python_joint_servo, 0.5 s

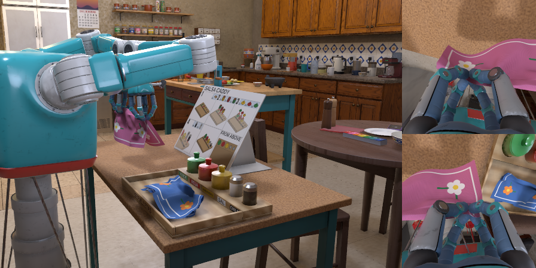R joints 99 34 -71 113 -78 98 52, 338 -59 970, 1 -14 -99, -68 -73 10, 6, tips 0 -11 121, 8 0 120, 0 8 120, -6 0 119. L joints 104 42 -78 117 -73 93 53, 338 99 974, -1 17 -99, 73 -67 -12, 4, tips 0 9 121, 9 0 121, 0 -9 120, -7 0 120. Torso joints 380. Base. Camera -266 -1114 1183, 61 76 -21, 78 -62 1
right.servo_j([1.727, 0.588, -1.231, 1.965, -1.357, 1.710, 0.912])
right.gripper.move(0.006)
right.move_thumb(0.000, -0.011, 0.121)
right.move_index(0.008, 0.000, 0.120)
right.move_middle(0.000, 0.008, 0.120)
right.move_ring(-0.006, 0.000, 0.119)
left.servo_j([1.819, 0.731, -1.358, 2.039, -1.269, 1.616, 0.919])
left.gripper.move(0.004)
left.move_thumb(0.000, 0.009, 0.121)
left.move_index(0.009, 0.000, 0.121)
left.move_middle(0.000, -0.009, 0.120)
left.move_ring(-0.007, 0.000, 0.120)
torso.move(0.380)
base.move(0.000, 0.000, 0.000)

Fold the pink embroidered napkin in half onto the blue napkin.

right.servo_j([1.727, 0.591, -1.231, 1.967, -1.356, 1.710, 0.919])
right.gripper.move(0.000)
right.move_thumb(0.000, 0.006, 0.110)
right.move_index(-0.015, 0.000, 0.103)
right.move_middle(0.000, -0.015, 0.103)
right.move_ring(0.015, 0.000, 0.104)
left.servo_j([1.820, 0.729, -1.358, 2.037, -1.270, 1.616, 0.919])
left.gripper.move(0.000)
left.move_thumb(0.000, -0.007, 0.110)
left.move_index(-0.016, 0.000, 0.102)
left.move_middle(0.000, 0.015, 0.102)
left.move_ring(0.016, 0.000, 0.103)
base.move(-0.005, 0.015, -0.303)
